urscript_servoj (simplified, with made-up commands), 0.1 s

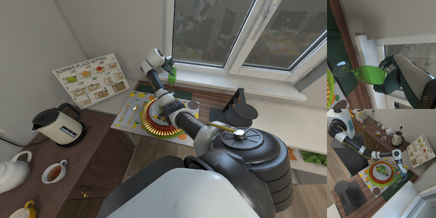R joints 48 10 62 -38 -81 3, 592 -463 234, -28 -57 -77, 89 -45 0, 51, tips 15 12 125, 24 78 125, 7 77 126, -10 42 56, -22 42 51. Torso joints 451. Base. Camera 56 -45 681, 51 -33 -79, -54 -84 0
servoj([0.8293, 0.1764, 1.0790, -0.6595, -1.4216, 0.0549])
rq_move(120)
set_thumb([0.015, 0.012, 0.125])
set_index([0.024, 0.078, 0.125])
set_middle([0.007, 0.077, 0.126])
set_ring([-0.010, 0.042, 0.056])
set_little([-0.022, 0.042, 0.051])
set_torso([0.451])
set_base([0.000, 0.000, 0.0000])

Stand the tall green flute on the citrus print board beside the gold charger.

servoj([0.7526, 0.2268, 1.2258, -0.6020, -1.4779, 0.0061])
rq_move(160)
set_thumb([0.015, 0.026, 0.123])
set_index([0.024, 0.071, 0.124])
set_middle([0.006, 0.070, 0.123])
set_ring([-0.010, 0.042, 0.057])
set_little([-0.021, 0.041, 0.051])
